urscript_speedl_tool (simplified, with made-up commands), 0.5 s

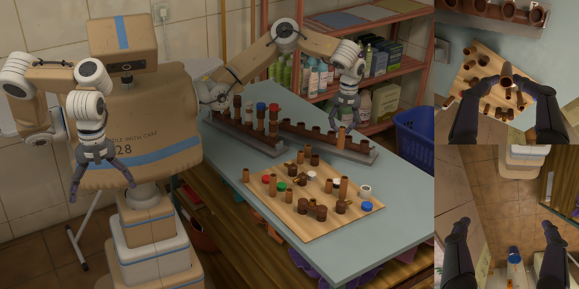R -305 710 932, 0 100 0, 94 0 35, 126, tips 0 -74 146, 0 74 147. L 407 856 1432, -3 100 -1, 92 2 -39, 16, tips 0 16 144, 0 -17 146. Base. Camera 1826, -2 53 85, 100 4 0

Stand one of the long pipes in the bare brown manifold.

right: speedl(in_tool([-0.001, 0.001, 0.000, 0.00, 0.00, 0.00]), a=5)
right: rq_move(0)
right: set_thumb([0.000, 0.000, 0.000])
right: set_index([0.000, 0.000, 0.000])
left: speedl(in_tool([0.214, 0.024, 0.005, 0.02, -0.01, -1.03]), a=5)
left: rq_move(252)
left: set_thumb([0.000, 0.000, 0.000])
left: set_index([0.000, 0.000, 0.000])
set_base([0.000, 0.000, 0.000])
